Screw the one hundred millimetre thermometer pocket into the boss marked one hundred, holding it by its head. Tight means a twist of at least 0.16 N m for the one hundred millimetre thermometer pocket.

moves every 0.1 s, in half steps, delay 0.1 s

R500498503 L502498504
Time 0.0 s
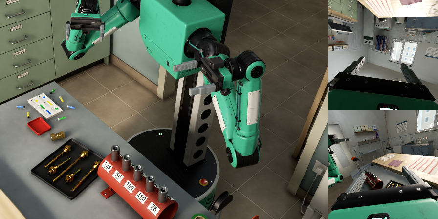C540 R446719605506506400400500494110e420795703 L526685507406507467533494406110e592772526

L491510505501500498500
L475526508504500498500
L457548511510500498500
L440568515512498495500
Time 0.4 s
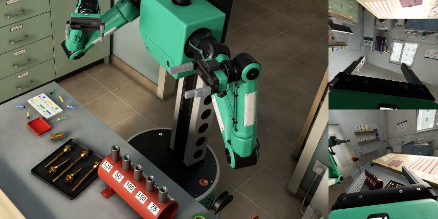C540 R446719605506507400400500494110e420795703 L522690507406509467533496406110e591774526

L428580520515498492500
L423586524518500491500
L420590527519500490500
L420592530519498487497e486532517
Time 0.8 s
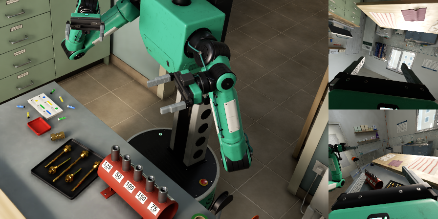C540 R446719605506507400400500494110e420795703 L506708511407519468534507406110e589784531

L419592534517498486500e483526514
L419590537516498484494e482518509
L421588541517498483500e476512503
L423586545517498483491
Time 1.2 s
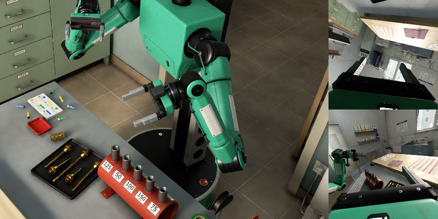C540 R446719605506507400400500494110e420795703 L488729518411533470537515408101e585789534

L426586550515496482500
L428586555515496479489
L430584559514496478500e435512503
L433584561512494476488e423518508
